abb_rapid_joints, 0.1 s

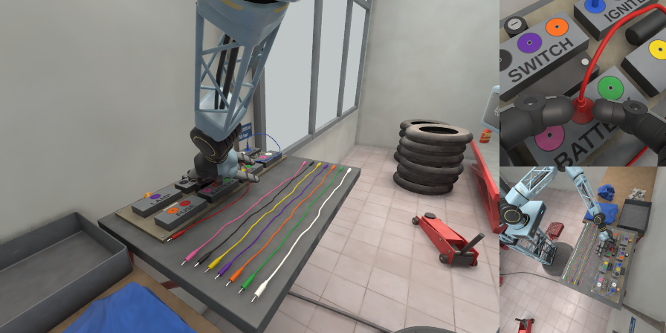R joints -49 73 -52 106 40 6 134, 798 -39 60, 44 -56 -70, -79 -62 1, 15, tips 0 -20 157, 30 123 158, 0 19 160, -30 124 158. Torso joints 634. Base. Camera 416 526 378, 39 -84 -39, -91 -40 -5
MoveAbsJ [-49.5,72.8,-52.0,105.5,39.7,6.2,134.0], vmax, fine, tool0;
g_MoveTo 15.3;
Set_thumb [0.0,-20.0,157.4];
Set_index [30.3,123.4,158.0];
Set_middle [0.0,18.5,160.1];
Set_ring [-30.3,123.9,157.7];
Set_torso [634.3];
Set_base [0.0,0.0,0.0];

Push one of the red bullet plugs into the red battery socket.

MoveAbsJ [-49.2,71.9,-52.7,105.4,39.3,6.9,133.3], vmax, fine, tool0;
g_MoveTo 15.1;
Set_thumb [0.0,-19.9,157.5];
Set_index [30.3,125.1,156.5];
Set_middle [0.0,17.5,160.1];
Set_ring [-30.3,124.6,157.1];
Set_base [-0.1,0.0,0.0];
